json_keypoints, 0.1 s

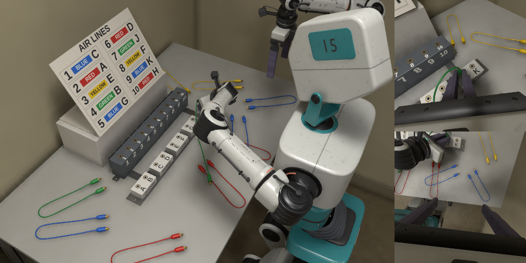R 306 -316 304, 0 0 -100, 0 -100 0, 128. L 561 -210 61, 57 -31 -76, -49 -87 0, 12. Base. Camera -19 857 1173, 34 -60 -72, -87 -50 1
{"right": {"points": [305.6, -316.1, 424.1, 305.9, -242.2, 304.1, 305.7, -390.2, 304.2]}, "left": {"points": [493.4, -171.9, 152.4, 553.3, -223.7, 60.8, 569.2, -195.4, 61.0]}, "base": [0.0, 0.0, 0.000]}

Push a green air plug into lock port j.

{"right": {"points": [306.3, -316.5, 423.8, 306.5, -242.5, 303.8, 306.2, -390.5, 303.8]}, "left": {"points": [493.5, -172.7, 137.8, 556.0, -219.2, 45.9, 565.8, -201.8, 46.0]}}
